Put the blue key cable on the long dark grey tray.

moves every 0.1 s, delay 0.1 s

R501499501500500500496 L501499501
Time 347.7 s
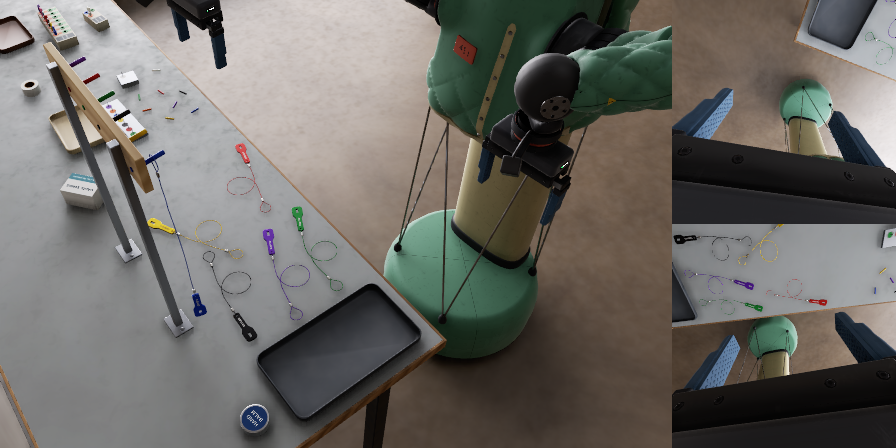C550 R434684510500600500431500573110e430649635 L569688419500600500431500573110e695619427

R502498494499500501500
R504498483497500504486
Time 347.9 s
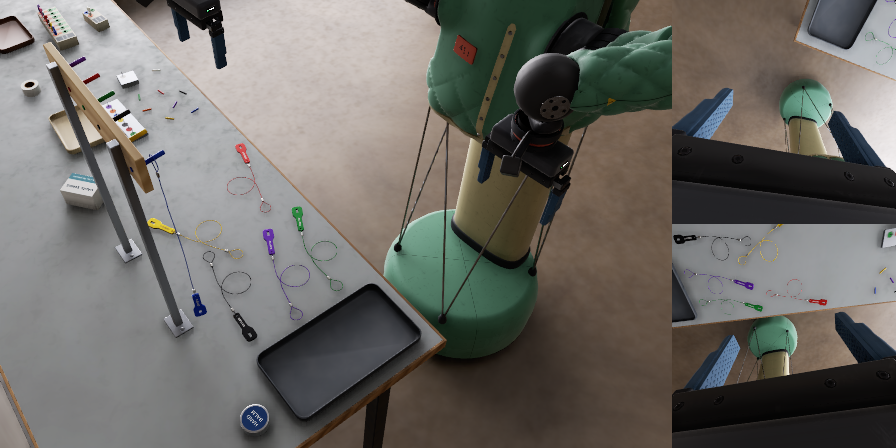C550 R435683509500600500431500573106e429648634 L569688420500600500431500573110e695619427

R507498469495501507500
R509498456492501509490e499488465
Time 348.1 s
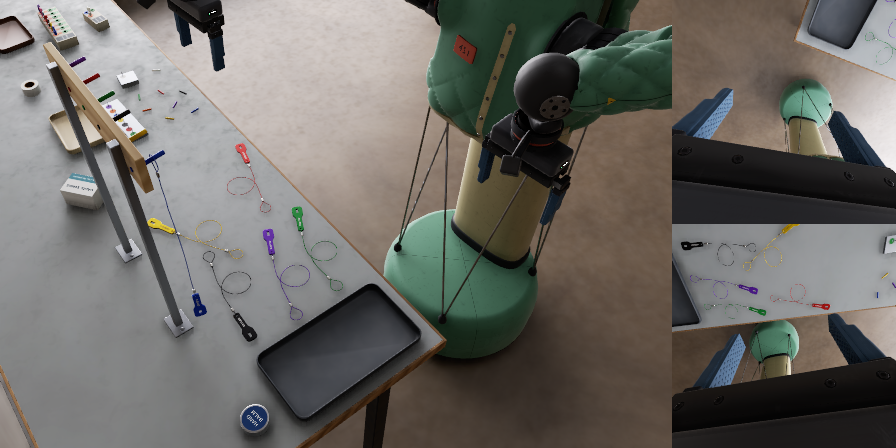C550 R436683503495600496432499573096e429647630 L569688420500600500431500573110e695619427

R510497448490501511500e500486460
R510496446490501512489e501486458
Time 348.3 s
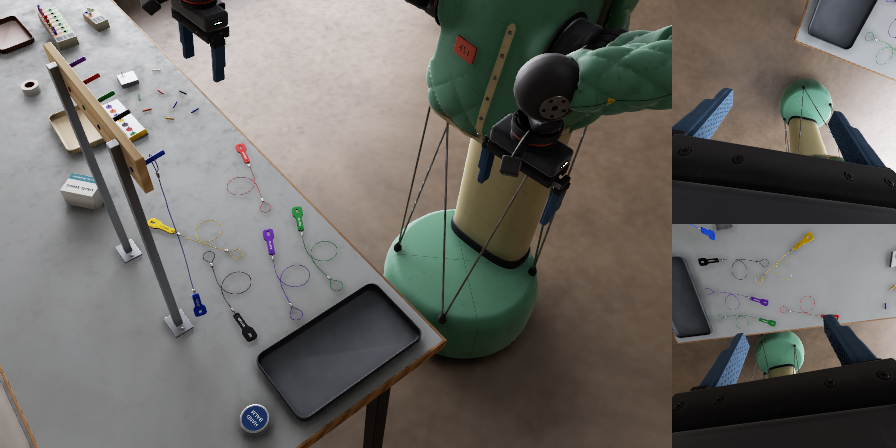C550 R438683492487599490433499574086e430644622 L569688419500600500431500573110e695619427

R509496447489501513500e502488458
R507496446488501514488e503489458
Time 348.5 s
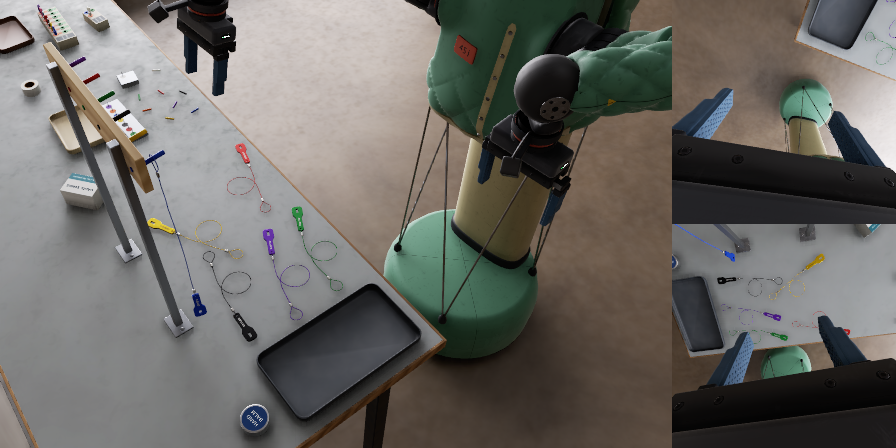C550 R439683481478596483433498574075e430640614 L569688419500600500431500573110e695619427

R506496447487502514500e504490459 L500498502
R504496450487502514489e505491460
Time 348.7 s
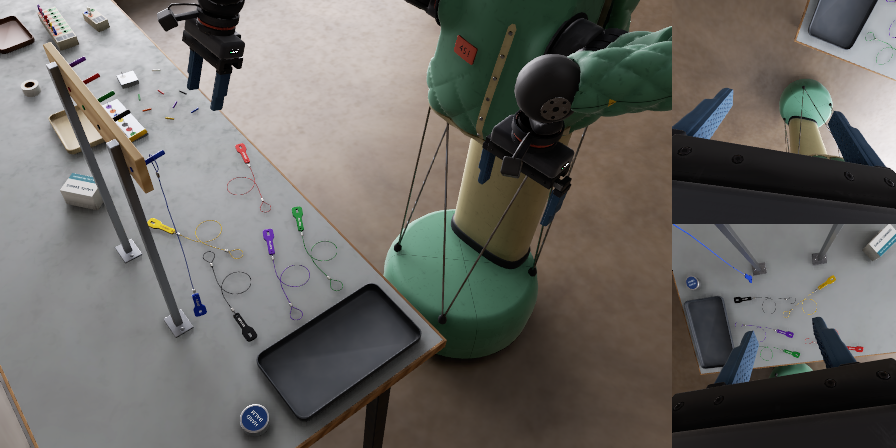C550 R441682469469592475435498576063e431638606 L569688419500600500431500573110e695619427

R502496454487501514500
R500496456487501515488
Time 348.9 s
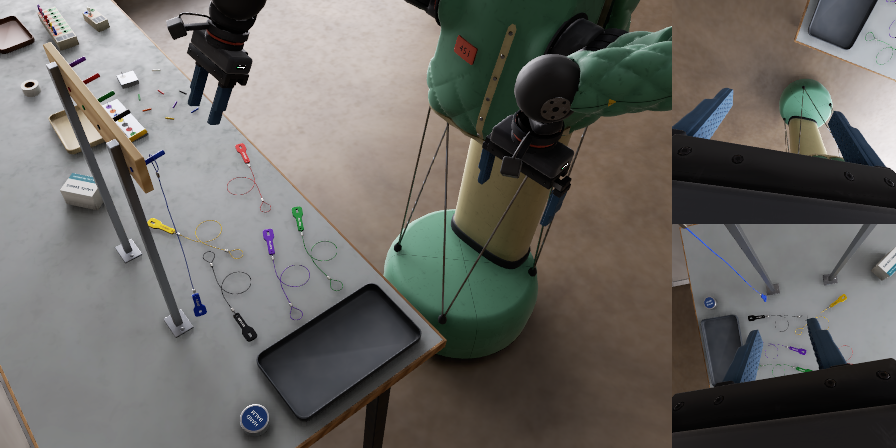C550 R442682458460586468435498576052e433636599 L569688419500600500431500573110e695619427

R498496461487502515500
R497496464487501515495
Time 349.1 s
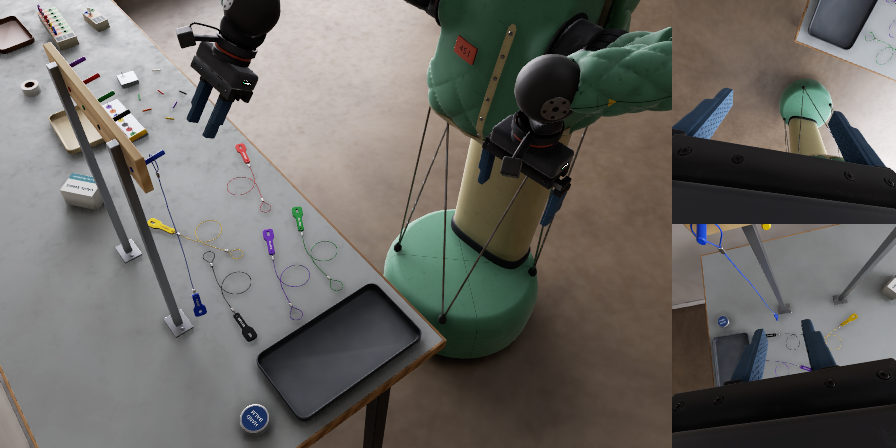C550 R441681450451578461437498577040e434635593 L569688419500600500431500573110e695618427

R495496467487501515500
R494497471488502514500e505499473
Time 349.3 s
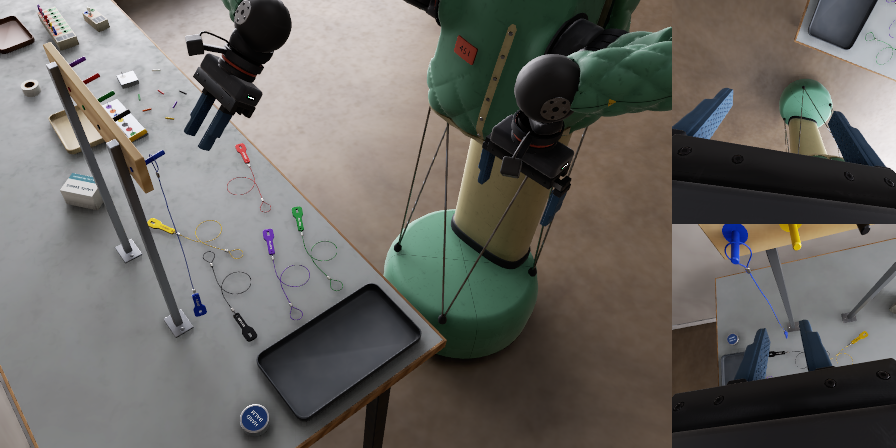C550 R440681442443568455437499578035e435634588 L569688419500600500431500573110e695618427

R493497476488502513500
R494496483490501512500
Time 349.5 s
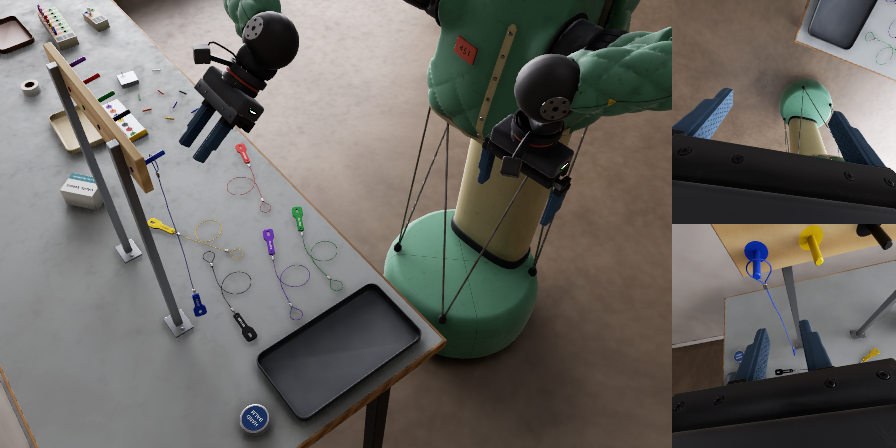C550 R439681436436559451439499579035e436633583 L569688419500600500431500573110e695618427

R494497489492500509500
R495497493494500507500
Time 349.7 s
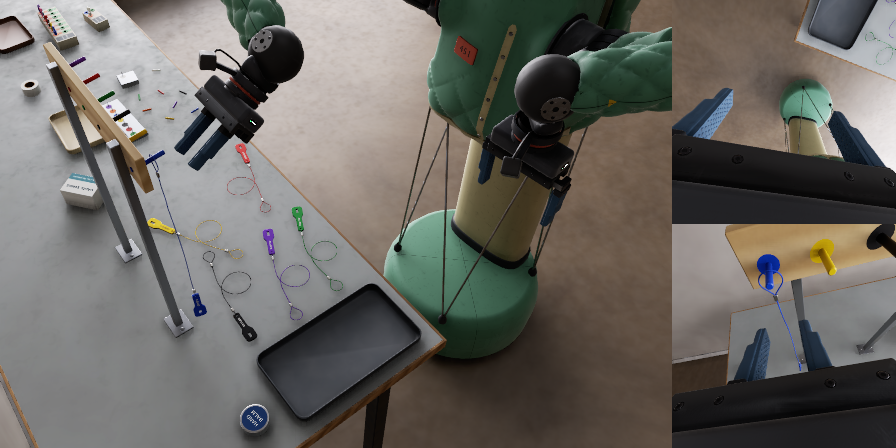C550 R438680433432551448439500579035e436634582 L569688419500600500431500573110e694618427

R497498497496501504500
hold
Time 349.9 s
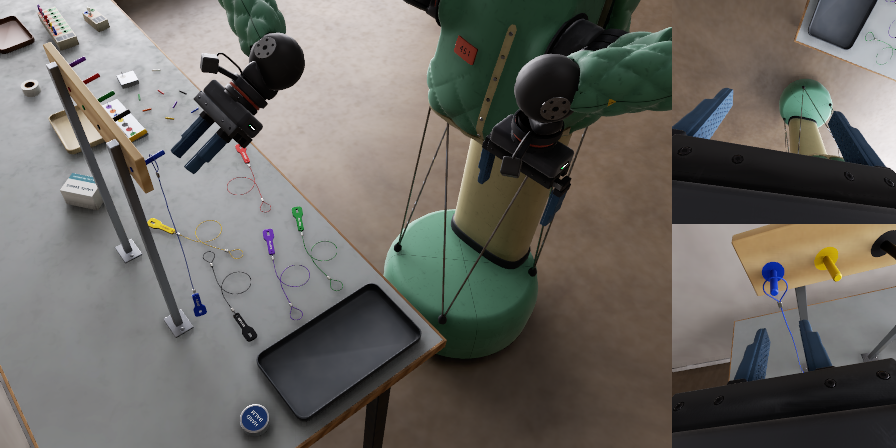C550 R437680432430547446439500579035e436635580 L569688419500600500431500573110e695618427

hold
hold
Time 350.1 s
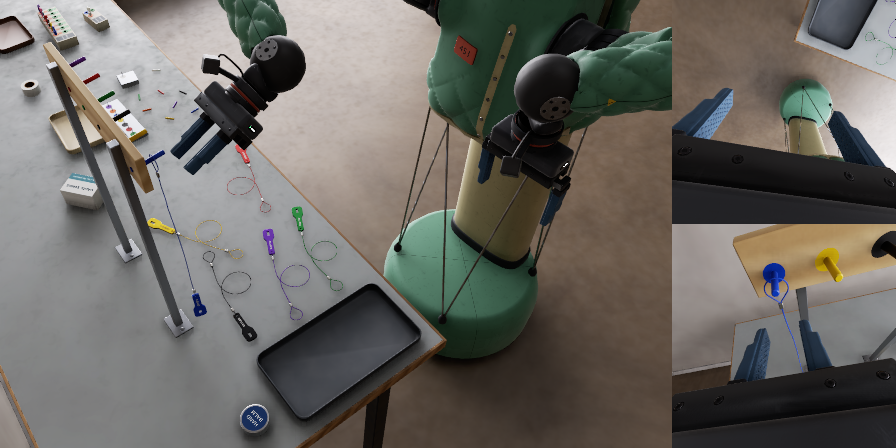C550 R437680432430547446439500580035e436635580 L569688419500600500431500573110e695618427

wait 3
R499498503
R499498504
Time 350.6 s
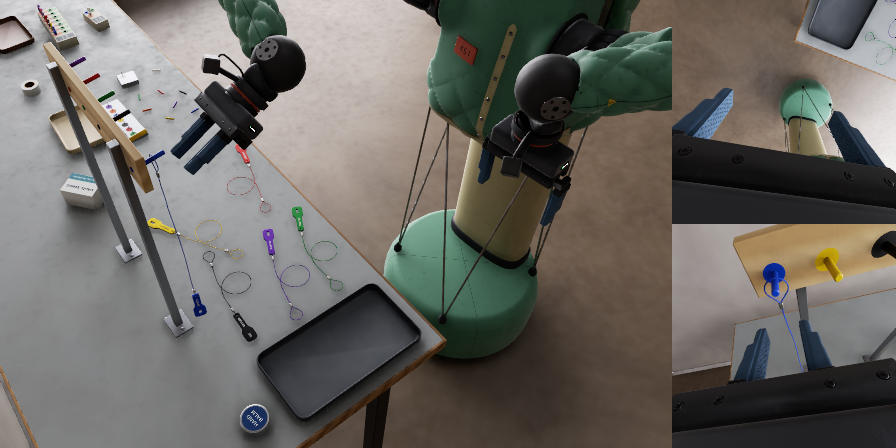C550 R437680432430547446439500580035e436635580 L569688419500600500431500573110e695618427

hold
R500498502
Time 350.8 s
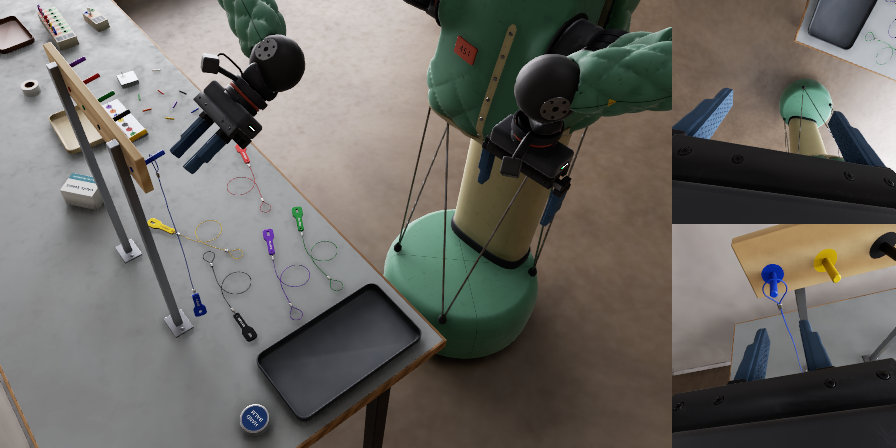C550 R437680432430547447440500580035e436635581 L569688419500600500431500573110e695618427

hold
hold
R494500497500500501500
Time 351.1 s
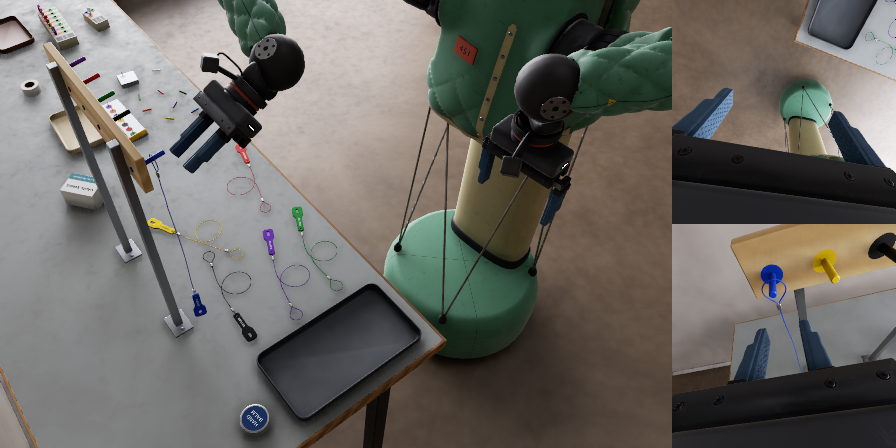C550 R437680432430547446439500580035e436635581 L569688419500600500431500573110e695618427

R486503491500500501494
R482505487
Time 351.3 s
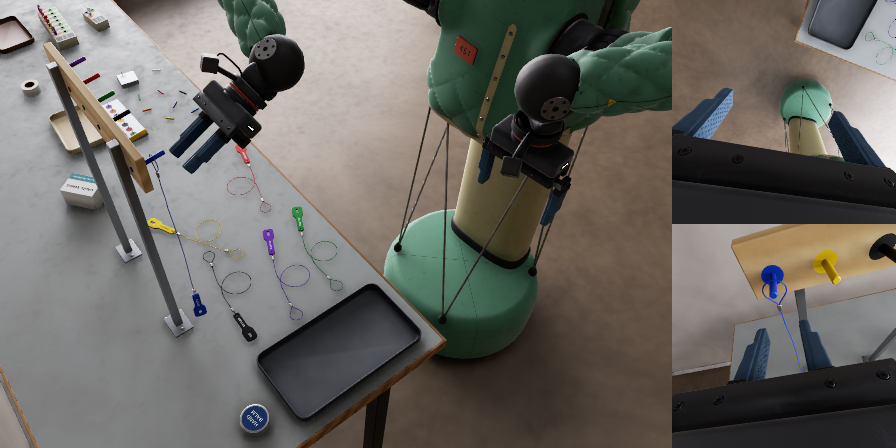C550 R435680431429547447439500580035e436636579 L569688419500600500431500573110e695618427

R481505486500500500492
R485502489
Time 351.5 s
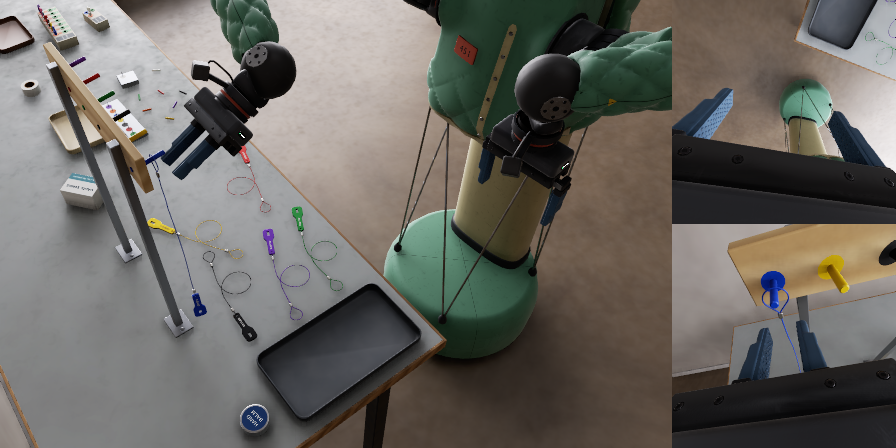C550 R431682427429547447440500580022e435637577 L569688419500600500431500573110e694618427

R491500494
R496499498
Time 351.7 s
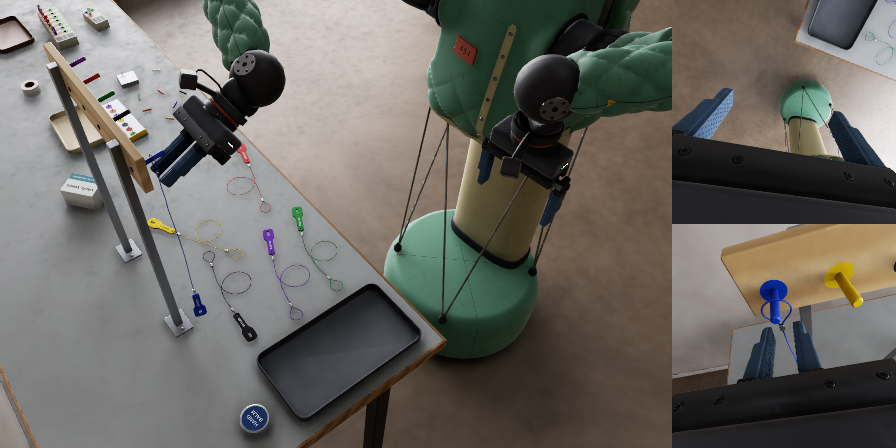C550 R428683425429547447440500580022e435638576 L568688419500600500431500573110e695618427

hold
hold
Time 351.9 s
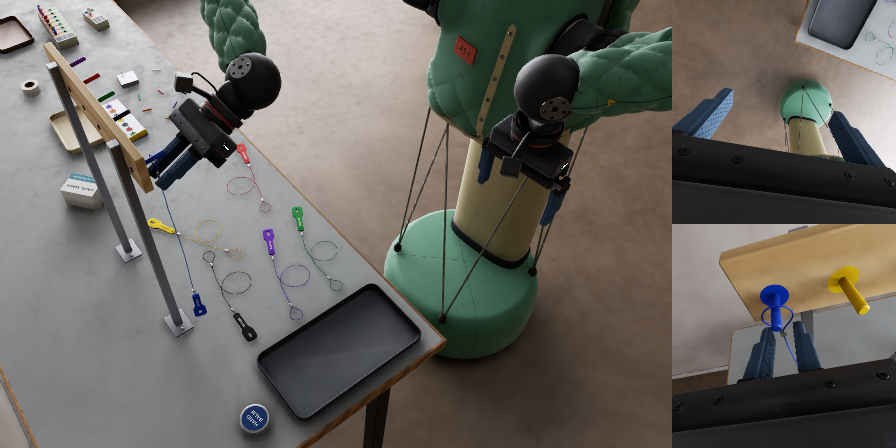C550 R427683424429547447440500580022e435638576 L569688419500600500431500573110e695618427

R500499502500500500478
hold
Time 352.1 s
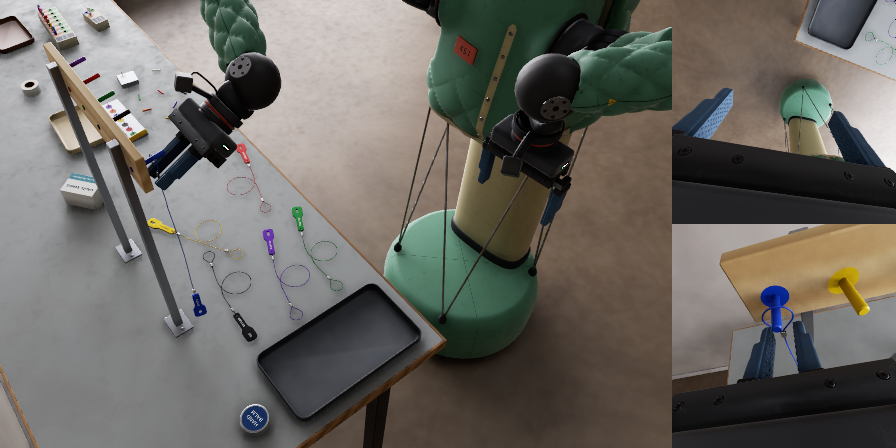C550 R427683424429547447440500580022e435638576 L569688419500600500431500573110e695618427

hold
hold
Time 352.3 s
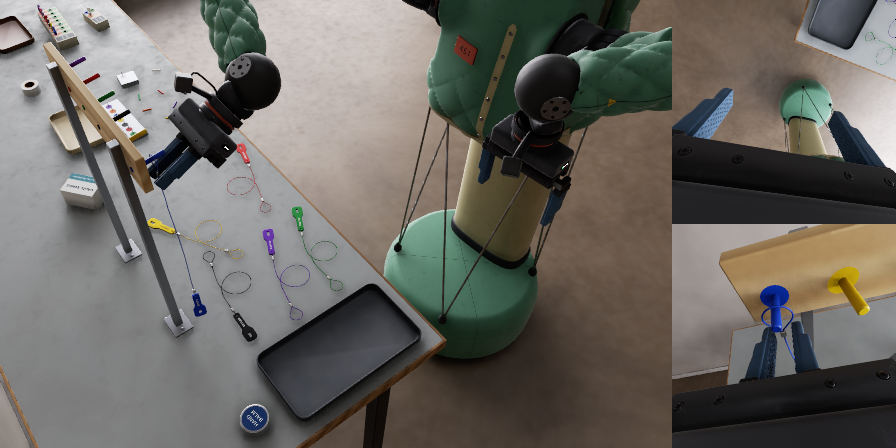C550 R427683424429547447440499580006e435638576 L569688419500600500431500573110e695618427

hold
hold
